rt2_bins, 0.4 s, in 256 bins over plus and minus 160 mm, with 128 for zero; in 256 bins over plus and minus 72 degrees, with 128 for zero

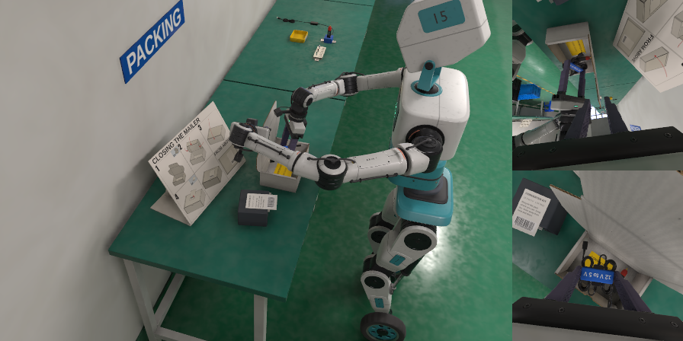R 528 20 127, 18 9 -98, 45 -90 0, 75. L 605 126 303, -1 -85 -53, 100 -1 1, 32. Base. Camera 242 1422 1341, 21 -70 -68, -96 -28 0

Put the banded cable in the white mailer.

0 137 128 91 128 128 128 126 128 128 128 128 128 128 191 128 128 128
